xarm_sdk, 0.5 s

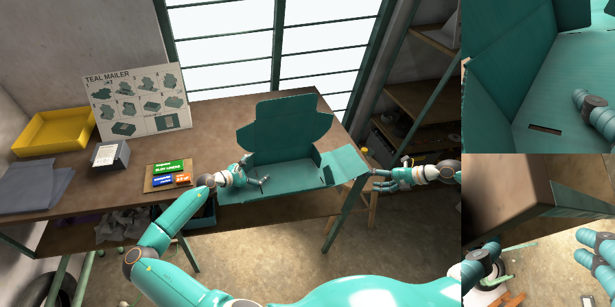R 520 -299 802, 47 53 -70, -18 -72 -67, 74, tips 0 -46 146, 12 45 146, -12 44 147. L 620 96 844, 41 -87 -29, -91 -34 -25, 67, tips 0 43 146, 12 -42 147, -12 -42 147. Base. Camera 31 228 1562, 69 -3 -72, -11 -99 -7
right.set_servo_cartesian([519.5, -298.8, 802.5, -136.2, -14.2, -27.1])
right.set_gripper_position(496)
right.move_thumb(0.0, -46.0, 145.7)
right.move_index(11.5, 44.8, 146.5)
right.move_middle(-11.5, 44.5, 146.8)
left.set_servo_cartesian([620.1, 95.9, 844.2, -139.0, -67.4, -108.2])
left.set_gripper_position(453)
left.move_thumb(0.0, 42.5, 145.6)
left.move_index(11.5, -42.0, 146.7)
left.move_middle(-11.5, -41.5, 147.2)
base.move(0.0, 0.0, 0.0)

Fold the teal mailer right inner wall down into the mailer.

right.set_servo_cartesian([504.5, -250.0, 887.0, -144.4, -7.5, -42.5])
right.set_gripper_position(501)
right.move_thumb(0.0, -46.5, 145.1)
right.move_index(11.5, 45.5, 146.7)
right.move_middle(-11.5, 44.8, 147.0)
left.set_servo_cartesian([620.5, 95.4, 830.2, -138.4, -65.6, -108.4])
left.set_gripper_position(467)
left.move_thumb(0.0, 46.8, 145.5)
left.move_index(11.5, -35.4, 146.5)
left.move_middle(-11.5, -41.1, 147.4)
base.move(0.1, 0.0, 0.0)
